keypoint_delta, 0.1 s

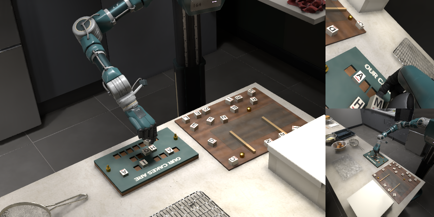R -137 1181 1515, 1 100 -1, 73 -1 -68, 13, tips 15 27 124, 16 65 125, 7 45 63, -10 43 56, -22 42 51. Base. Camera 1268, -4 57 82, 100 7 0

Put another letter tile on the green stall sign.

R471509489512500493487500506t501512497i502488496m500500500r500499500l501499500 B500500500
